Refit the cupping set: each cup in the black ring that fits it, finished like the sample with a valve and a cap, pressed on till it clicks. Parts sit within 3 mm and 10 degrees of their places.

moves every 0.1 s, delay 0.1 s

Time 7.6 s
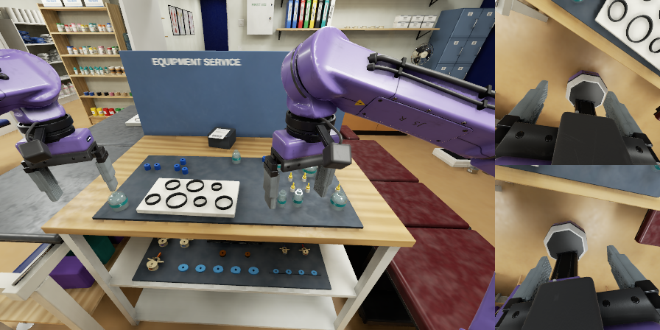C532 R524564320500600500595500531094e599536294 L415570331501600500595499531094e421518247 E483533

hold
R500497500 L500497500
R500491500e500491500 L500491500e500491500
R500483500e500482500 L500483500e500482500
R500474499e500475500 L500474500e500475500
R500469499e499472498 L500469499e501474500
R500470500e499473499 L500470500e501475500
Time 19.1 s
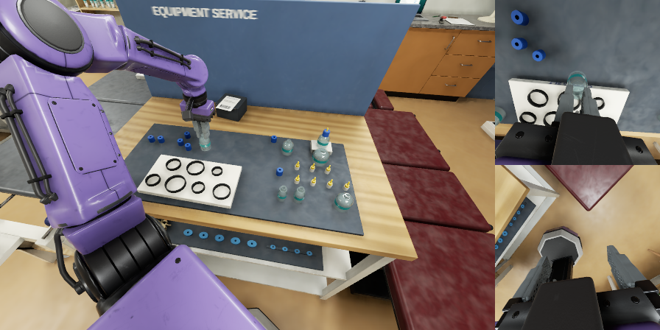C547 R616592248500600500571500429094e617556167 L460612385500600500596500473016e438518316 E541548

L448497460e539474467
L448497460e534481473
L448498460e527487477
L449499460e520491482
L452500462e514494487
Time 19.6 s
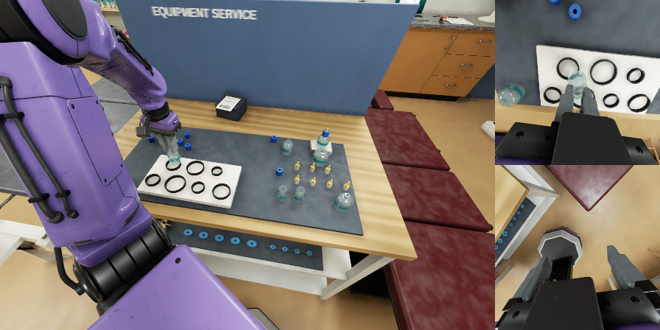C547 R616592248500600500571500429094e616556167 L437612367500600500596500474016e452507301 E541548

L458502466e509497492
L468505475e507499499
L479507484e508502505
L489505492e506502506
L495503497500499500500e504501504
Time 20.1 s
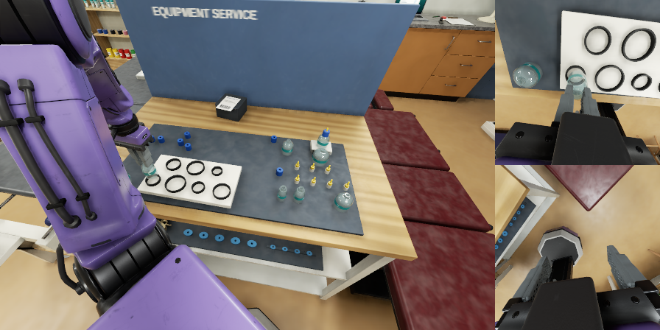C547 R616592248500600500571500429094e617556167 L422613354500600500596500474016e456506298 E541548

Le501501501
L500500500500500500500
hold
L500500500
L500506500
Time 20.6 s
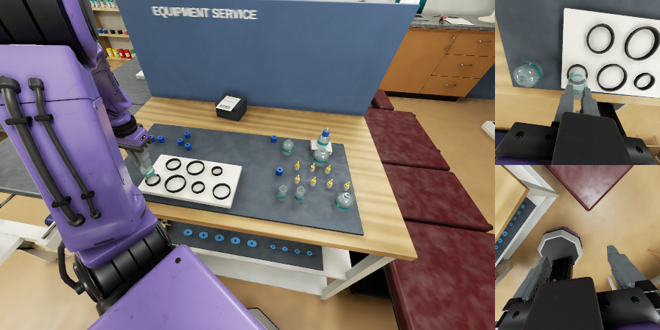C547 R616592248500600500571500429094e616556167 L421614354500600500597500474016e457506299 E541548

L500511501e501503510
L500515501e503505514
L500515501e504505514
L500513500e504505511
L500509500e504504509
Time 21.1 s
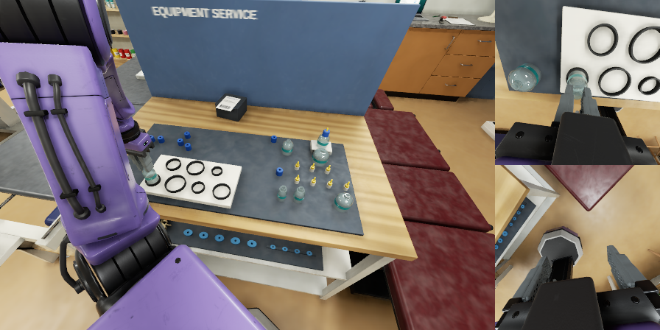C547 R616592248500600500571500429094e616556167 L421619354500600500597500474016e457507303 E541548

Le503503506
L500502500
hold
hold
L500501500500500500524
hold
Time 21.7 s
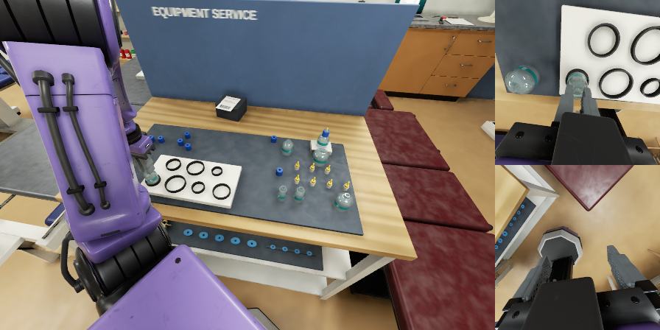C547 R616592248500600500571500429094e616556167 L421621354500600500597500474016e458509306 E541548

hold
hold
L500498500
L500490500e509499497
L500481500e517499494
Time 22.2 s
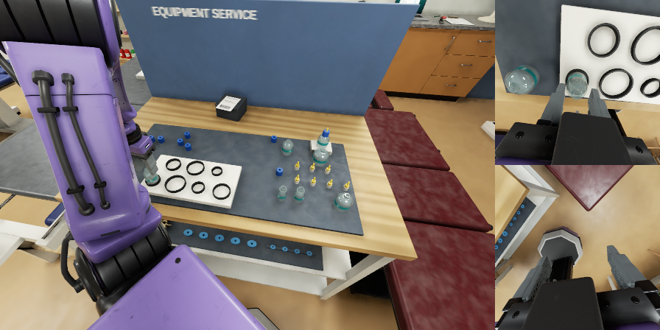C547 R616592248500600500571500429094e616556167 L421621354500600500597500474040e458509305 E541548

L504476501e524499494
L511477503e528501495
L524482508e537505499
L538489513e538507498
L550494518e536507496
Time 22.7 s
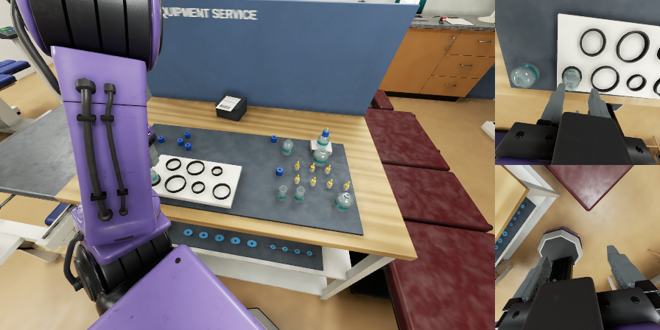C547 R616592248500600500571500429094e617556167 L426611356500600500597500474040e470509303 E541548

L557498520
L559500520
L560502520500499499500
L560502520
L560502521
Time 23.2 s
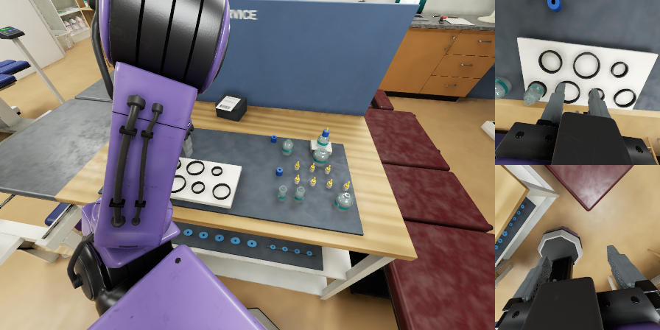C547 R616592248500600500571500429094e616556167 L452611365499600500597501474040e484512301 E541548

L561502521
L561502521
L561503521
L560502521
L560503521
